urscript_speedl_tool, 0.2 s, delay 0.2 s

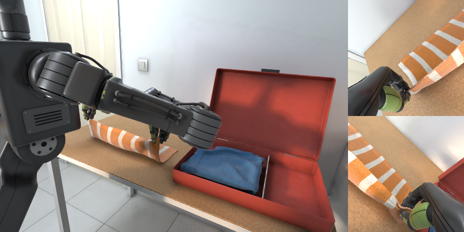R -66 387 792, -6 99 -10, 36 12 93, 0, tips 16 41 123, 21 56 126, 5 54 124, -13 50 122, -27 52 109. L -443 379 1012, -11 97 -21, -58 -23 -78, 0, tips 14 -48 121, 19 -59 126, 4 -52 123, -13 -51 122, -28 -53 109. Base. Camera 501, 1 33 95, 100 -4 0

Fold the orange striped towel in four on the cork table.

speedl(in_tool([-0.012, 0.101, -0.012, 0.01, -0.02, 0.16]), a=5) # right
rq_move(255) # right
set_thumb([0.000, 0.000, 0.000]) # right
set_index([0.000, 0.000, 0.000]) # right
set_middle([0.000, 0.000, 0.000]) # right
set_ring([0.000, 0.000, 0.000]) # right
set_little([0.000, 0.000, 0.000]) # right
speedl(in_tool([-0.009, -0.125, -0.032, 0.03, 0.00, -0.07]), a=5) # left
rq_move(255) # left
set_thumb([0.000, 0.000, 0.000]) # left
set_index([0.000, 0.000, 0.000]) # left
set_middle([0.000, 0.000, 0.000]) # left
set_ring([0.000, 0.000, 0.000]) # left
set_little([0.000, 0.000, 0.000]) # left
set_base([0.000, 0.000, 0.00])
